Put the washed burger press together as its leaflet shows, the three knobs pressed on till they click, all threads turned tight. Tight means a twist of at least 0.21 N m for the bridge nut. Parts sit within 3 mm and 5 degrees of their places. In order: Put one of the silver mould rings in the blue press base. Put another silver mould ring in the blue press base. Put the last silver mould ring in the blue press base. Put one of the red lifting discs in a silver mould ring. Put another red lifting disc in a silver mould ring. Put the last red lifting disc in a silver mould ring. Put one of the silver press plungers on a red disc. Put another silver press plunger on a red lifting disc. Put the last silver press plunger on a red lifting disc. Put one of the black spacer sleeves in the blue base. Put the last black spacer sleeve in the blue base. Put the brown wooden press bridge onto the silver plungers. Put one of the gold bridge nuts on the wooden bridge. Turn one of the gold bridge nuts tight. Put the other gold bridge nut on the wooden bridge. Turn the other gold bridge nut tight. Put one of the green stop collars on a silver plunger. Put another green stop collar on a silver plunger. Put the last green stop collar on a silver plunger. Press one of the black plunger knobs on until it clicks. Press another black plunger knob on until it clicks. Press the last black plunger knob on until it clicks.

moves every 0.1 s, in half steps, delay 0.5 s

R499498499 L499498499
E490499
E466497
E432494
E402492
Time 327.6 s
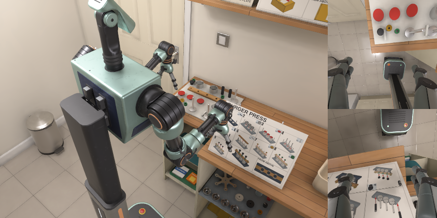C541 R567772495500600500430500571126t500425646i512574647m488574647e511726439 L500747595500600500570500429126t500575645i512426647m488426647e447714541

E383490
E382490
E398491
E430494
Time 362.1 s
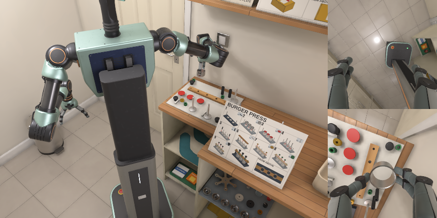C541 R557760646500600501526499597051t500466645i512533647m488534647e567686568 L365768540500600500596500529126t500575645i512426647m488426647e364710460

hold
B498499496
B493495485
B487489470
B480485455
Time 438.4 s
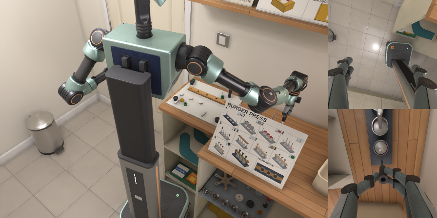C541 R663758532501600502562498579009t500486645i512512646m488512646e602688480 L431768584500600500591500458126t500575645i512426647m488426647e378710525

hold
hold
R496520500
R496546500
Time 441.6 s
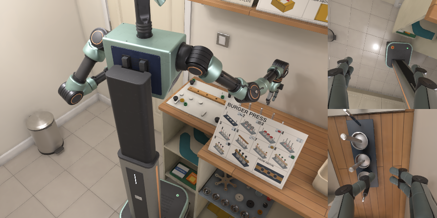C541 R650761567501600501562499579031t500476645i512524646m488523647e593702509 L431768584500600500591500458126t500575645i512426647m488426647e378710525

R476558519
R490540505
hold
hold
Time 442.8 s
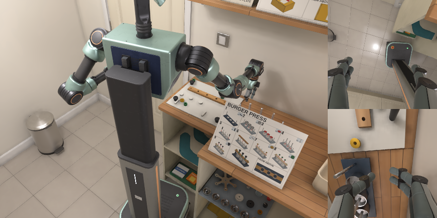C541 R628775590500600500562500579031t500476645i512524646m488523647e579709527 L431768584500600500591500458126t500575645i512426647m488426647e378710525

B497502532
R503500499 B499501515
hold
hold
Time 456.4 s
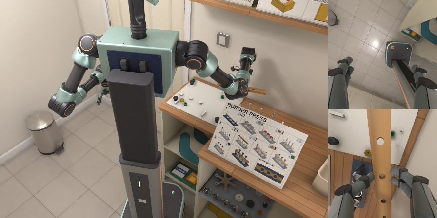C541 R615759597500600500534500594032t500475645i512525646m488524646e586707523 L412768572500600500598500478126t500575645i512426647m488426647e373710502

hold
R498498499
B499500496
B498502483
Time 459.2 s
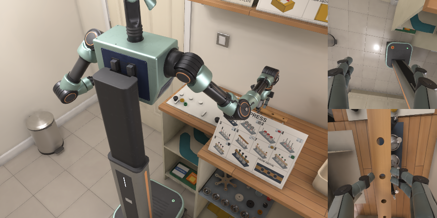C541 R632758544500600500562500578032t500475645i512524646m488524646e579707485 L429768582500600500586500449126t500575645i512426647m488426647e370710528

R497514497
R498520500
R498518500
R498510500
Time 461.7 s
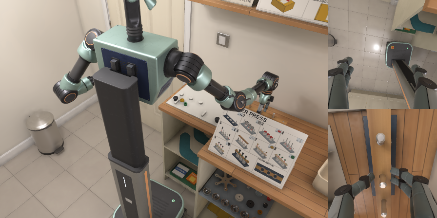C541 R638774552501600500562499579032t500475645i512525646m488525646e577706500 L429768582500600500586500449126t500575645i512426647m488426647e370710528

Rt500495500i500505500m500505500
hold
R499482498
R499460498
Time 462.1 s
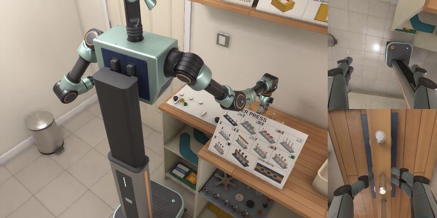C541 R638775552501600500562499579037t500473645i512526646m488526646e577706501 L429768582500600500586500449126t500575645i512426647m488426647e370710528

R499440498m500501500
R497430497t500502500i500498500m500498500
R487436495500514502500t500504500m500497500
R475454492499528504500t500501500i500499500m500499500
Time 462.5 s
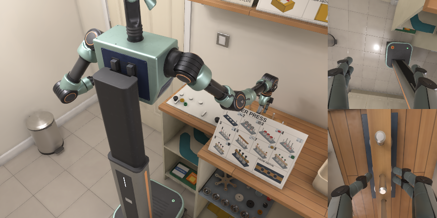C541 R638775552501600500562499579046t500468645i512531646m488531646e577706501 L429768582500600500586500449126t500575645i512426647m488426647e370710528

R477472494500524502500t500505499i500496499m500496499
Rt500501500i500499500m500499500
Rt500505499i500497500m500496499
Rt500499501i500500501m500500501
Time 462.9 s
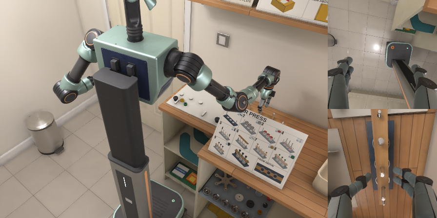C541 R637762552502600501562499578046t500468645i512531646m488531646e579706497 L429768582500600500586500449126t500575645i512426647m488426647e370710528

Rt500498501
hold
B499501502
B496507511
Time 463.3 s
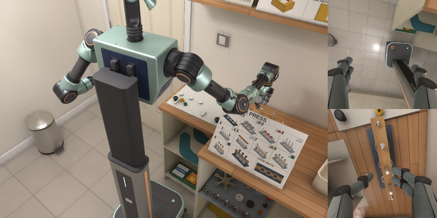C541 R634757551501600500572499569040t500472645i512529646m488528646e579706494 L429768582500600500586500449126t500575645i512426647m488426647e370710528

B490515525
B485524538
B479532551
B475538561
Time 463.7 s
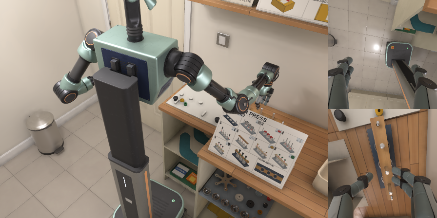C541 R634757552500600500572500569041t500471646i512529647m488528647e579706494 L429768582500600500586500449126t500575645i512426647m488426647e370710528

B472540566
B470543572
B470543572
B471542570
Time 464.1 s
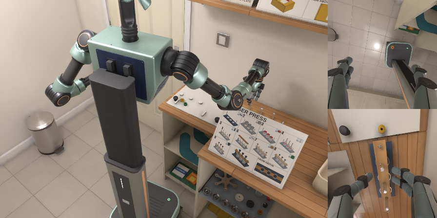C541 R621758566500600500566500575041t500470646i512529647m488528647e572706502 L414767578499600500590501457126t500575645i512426647m488426647e361709522

B473538564
B478532554
B482527545
B488519531
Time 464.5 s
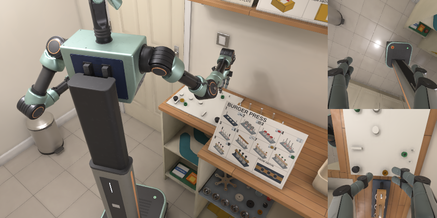C541 R585757592500600500551500586041t500470646i512529647m488528647e548706521 L380768566500600500596500474126t500575645i512426647m488426647e338709498

B493510517
hold
hold
hold
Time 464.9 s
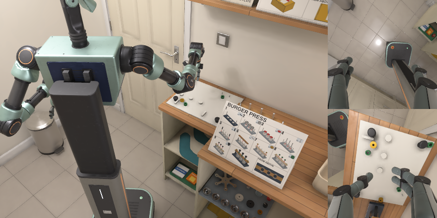C541 R540757613501600500532500595041t500470646i512529647m488528647e522706536 L345768544501600500600499495126t500575645i512426647m488426647e320710472

hold
R493494496500500500500
hold
hold
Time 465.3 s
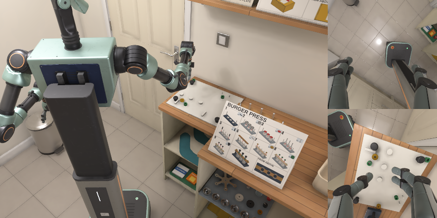C541 R531757616501600500528500596041t500470646i512529647m488528647e513706539 L339768539500600500600500499126t500575645i512426647m488426647e316710463

hold
hold
hold
R490528490
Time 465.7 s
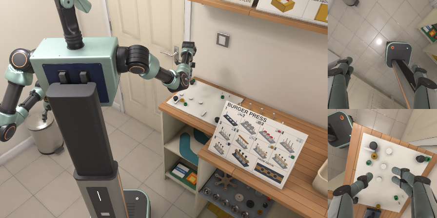C541 R532757616500600500528500596041t500470646i512529647m488528647e513706539 L340768539500600500600500499126t500575645i512426647m488426647e316710463

R481558482
R474582475
R473594473
R476592473
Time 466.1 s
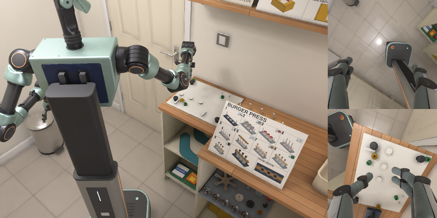C541 R532757616500600500528500596041t500470646i512529647m488528647e513706539 L340768539500600500600500499126t500575645i512426647m488426647e316710463

R479576479
R487542487
hold
hold
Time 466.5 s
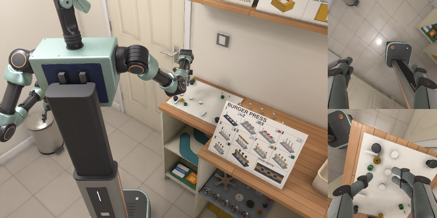C541 R528772612500600500528500596041t500470646i512529647m488528647e510710536 L340768539500600500600500499126t500575645i512426647m488426647e316710463

hold
R500498497
hold
R499506499
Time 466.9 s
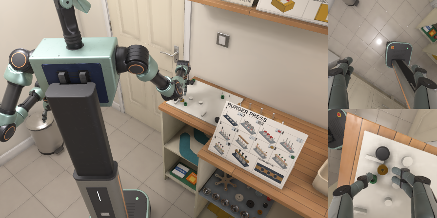C541 R524785609500600500528500596041t500470646i512529647m488528647e506714533 L340768539500600500600500499126t500575645i512426647m488426647e316710463

R497522500
R497532500t500506500i500495500m500494500
R499532499
R499524496i500495500m500494500
Rt500506500i500495500m500494500
Rt500506500i500495500m500494500
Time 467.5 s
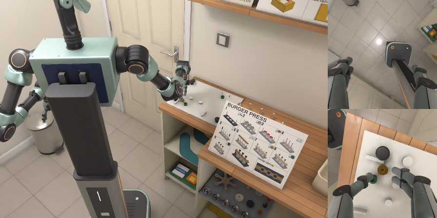C541 R524786609500600500528500596041t500470646i512529647m488528647e505714533 L340768539500600500600500499126t500575645i512426647m488426647e316710463

Rt500506500i500495500m500494500
Rt500501500i500495500m500499500
Rt500502499i500499500m500497499
Rt500507498i500497499m500494498
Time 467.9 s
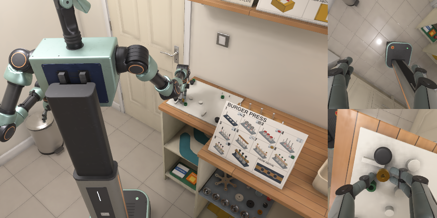C541 R524793609500600500528500596031t500476646i512524647m488523647e503715535 L340768539500600500600500499126t500575645i512426647m488426647e316710463

Rt500511496i500494498m500491497
Rt500513495i500492497m500490496
hold
R500498500i500492497m500489497
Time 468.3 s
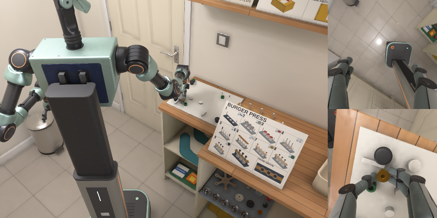C541 R524793609500600500528500596024t500479646i512520647m488520648e503715534 L340768539500600500600500499126t500575645i512426647m488426647e316710463

hold
hold
hold
R500470497500484500500
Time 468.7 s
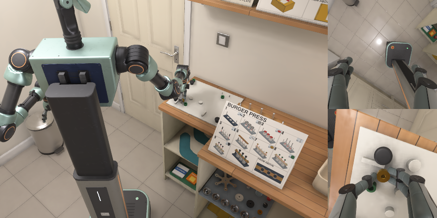C541 R524793609500600500528500596022t500481646i512520647m488519647e503715534 L340768539500600500600500499126t500575645i512426647m488426647e316710463

R506442497500464500500
R513434496500444500500
R520438494500428500500
R525444494499422501500
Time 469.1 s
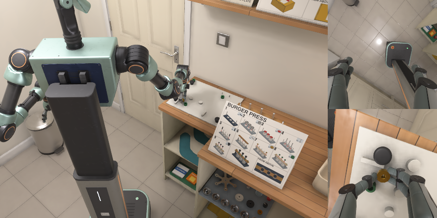C541 R524793609500600500528500596021t500481645i512519646m488519647e503715535 L340768539500600500600500499126t500575645i512426647m488426647e316710463

R531452494499420501500
R535458495500418500500
R537464494500420500500
R538470493500422500500
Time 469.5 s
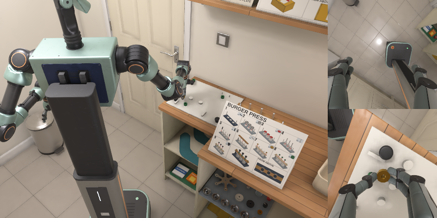C541 R526783609500600500503500600021t500481645i512519646m488519647e507714532 L340768539500600500600500499126t500575645i512426647m488426647e316710463

R540472491500422500500
R541474493500420500500
R544474493500418500500
R542476491500422500500
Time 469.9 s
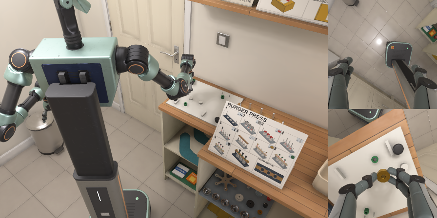C541 R531774608500600500451500587021t500481645i512519646m488519647e513710531 L340768539500600500600500499126t500575645i512426647m488426647e316710463

R545474491500420500500
R549474490500420500500
R552470490500420500500
R555468490500428500500
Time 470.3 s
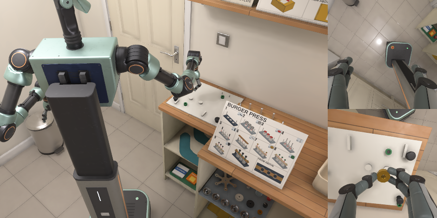C541 R540768607500600500410500544021t500481645i512519646m488519647e519706530 L340768539500600500600500499126t500575645i512426647m488426647e316710463

R552470490500440500500
R532480493501464499500
R511492497501486499500
R499496499
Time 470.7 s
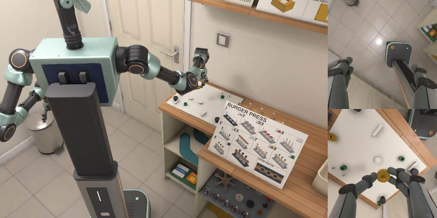C541 R550763605499600500401499485021t500481645i512519646m488519647e524701530 L340768539500600500600500499126t500575645i512426647m488426647e316710463

R496496499
B500499499
B504495493
B510486481
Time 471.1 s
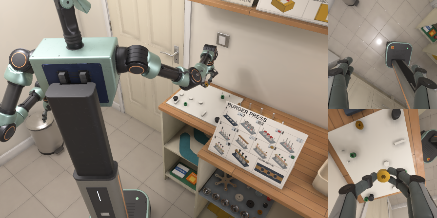C541 R562757603499600500420499440021t500481645i512519646m488519647e528696531 L340768539500600500600500499126t500575645i512426647m488426647e316710463

B516474466
B521464453
B526456443
B529450436
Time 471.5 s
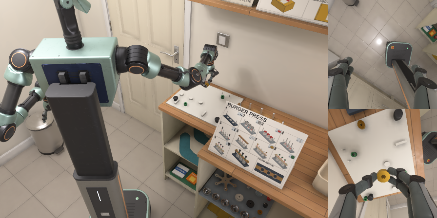C541 R562756603500600500422500438021t500481645i512519646m488519647e528696531 L340768539500600500600500499126t500575645i512426647m488426647e316710463

B530447432
B532445428
B530448432
R495494493500500500500 B528450435
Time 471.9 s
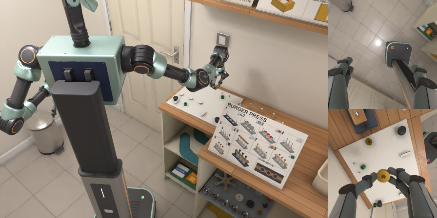C541 R581755594501600500416501445021t500481645i512519646m488519647e542696526 L354768551501600500599499489126t500575645i512426647m488426647e325710478

B525457443
B521464452
B517472463
B511482476
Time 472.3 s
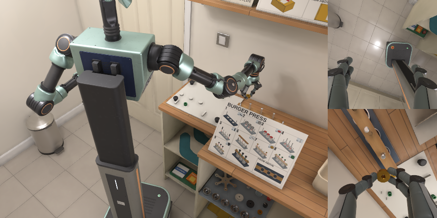C541 R626757569500600500407500464021t500481645i512519646m488519647e572696510 L395768574500600500595500469126t500575645i512426647m488426647e349710508

hold
hold
hold
hold
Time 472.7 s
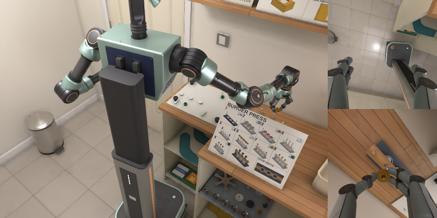C541 R658757539499600500402499481021t500481645i512519646m488519647e594696491 L431767585500600500588500453126t500575645i512426647m488426647e373710529

hold
hold
hold
hold
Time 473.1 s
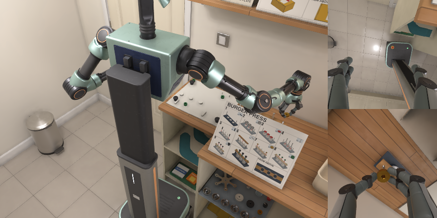C541 R664757531499600500401499485021t500481645i512519646m488519647e598696486 L440768587500600500586500449126t500575645i512426647m488426647e379709534

hold
hold
R496516499
R498538499t500510497m500489496
